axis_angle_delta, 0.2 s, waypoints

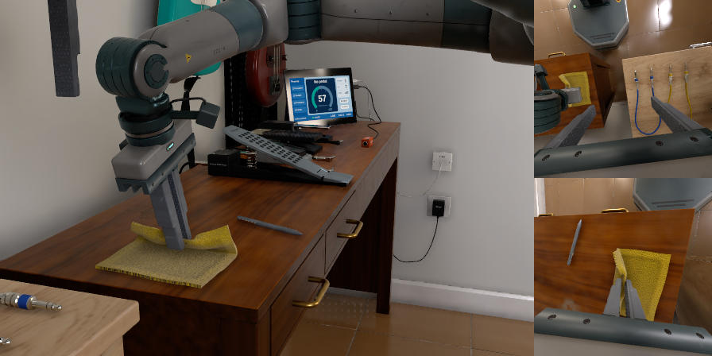R 605 -115 783, -2 -33 -95, 6 94 -33, 10. L 634 137 1014, 0 0 -100, 0 100 0, 128. Camera 229 593 1068, 31 -92 -24, -95 -32 0

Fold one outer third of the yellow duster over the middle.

right position: 0.0 0.1 -0.3; rotation: -0.99 -0.14 0.00 1.1; gripper: 2.2
left position: 0.0 0.0 0.0; rotation: 0.04 -0.98 0.19 0.1
